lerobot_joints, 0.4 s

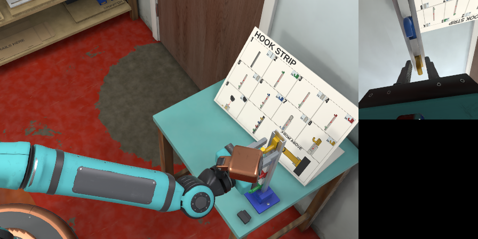R joints 53 5 113 129 42 -137, 631 -573 309, 93 -38 1, 38 93 0, 34. Camera 84 -691 1243, 45 31 -84, 57 -82 0
{"j1.pos": 53.3, "j2.pos": 5.4, "j3.pos": 112.8, "j4.pos": 128.8, "j5.pos": 41.6, "j6.pos": -136.9, "grip.pos": 31}

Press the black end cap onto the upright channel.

{"j1.pos": 55.2, "j2.pos": 2.4, "j3.pos": 116.0, "j4.pos": 126.8, "j5.pos": 42.8, "j6.pos": -134.7, "grip.pos": 31}
